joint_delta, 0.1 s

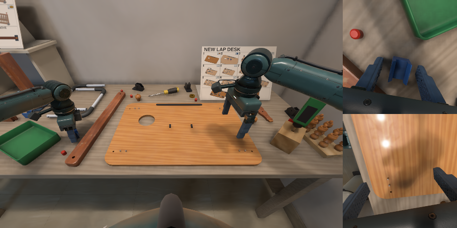R joints 88 48 -80 103 91 -99 -41, 459 -217 129, 0 0 -100, 100 10 0, 110. L joints 83 57 -92 78 82 -89 -39, 499 421 18, -9 15 -99, 87 49 0, 56. Torso joints 260. Base. Head 0 40. Camera 114 0 457, 77 0 -64, 0 -100 0

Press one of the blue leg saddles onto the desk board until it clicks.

L501500500500500499500463 B500500500
